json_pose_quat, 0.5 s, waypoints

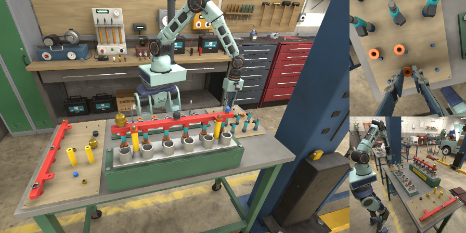R 445 251 34, 0 0 -100, -24 -97 0, 25. Base. Camera 1110 -516 567, -73 43 -54, 49 87 3
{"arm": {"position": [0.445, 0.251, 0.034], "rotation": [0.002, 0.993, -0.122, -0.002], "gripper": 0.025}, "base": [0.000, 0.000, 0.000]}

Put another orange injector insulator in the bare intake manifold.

{"arm": {"position": [0.443, 0.233, 0.062], "rotation": [0.001, 0.992, -0.124, -0.001], "gripper": 0.019}}
